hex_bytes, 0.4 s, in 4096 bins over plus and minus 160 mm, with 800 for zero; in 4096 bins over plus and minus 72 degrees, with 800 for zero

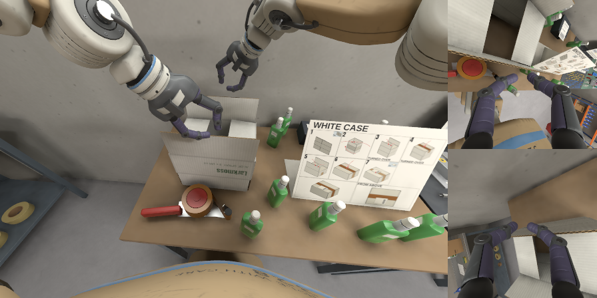R 7 229 500, -39 80 46, 76 56 -33, 15, tips 0 -16 146, 0 16 147. L -30 231 266, 50 83 25, 81 -55 21, 15, tips 0 17 146, 0 -15 146. Base. Head 4 48. Camera 563, 0 75 67, 100 0 0

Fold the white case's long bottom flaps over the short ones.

7CF82892686580C63EE0C80080080080080080078971D8D87D27DD99DE1C800800800800800800800800800800800
